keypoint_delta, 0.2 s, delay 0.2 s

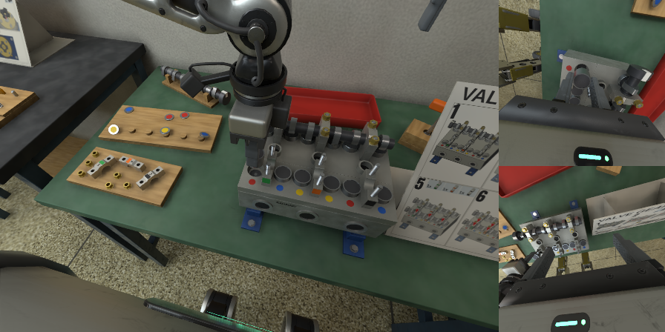R 279 113 296, 0 100 0, 97 0 -25, 110. L 11 298 253, 0 100 0, 26 0 97, 31. Base. Head 14 53. Camera 462, 0 80 60, 100 0 0

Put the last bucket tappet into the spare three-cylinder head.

R500500500 L500520500494501469509501530 B500500500
